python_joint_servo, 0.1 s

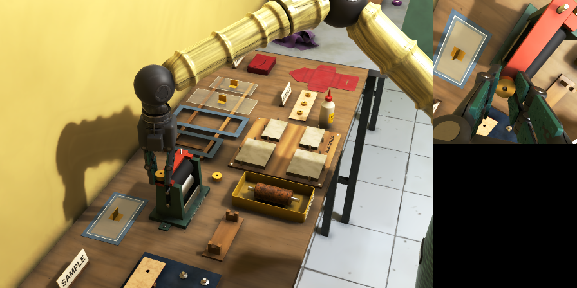R joints 128 12 54 81 133 75 124, 799 56 140, 0 1 -100, -95 -30 0, 23. Torso joints 441. Camera 311 946 931, 30 -76 -58, -93 -36 0
arm.servo_j([2.241, 0.204, 0.951, 1.422, 2.319, 1.305, 2.167])
arm.gripper.move(0.023)
torso.move(0.441)

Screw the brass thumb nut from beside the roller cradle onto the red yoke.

arm.servo_j([2.279, 0.176, 0.885, 1.419, 2.384, 1.269, 2.492])
arm.gripper.move(0.014)
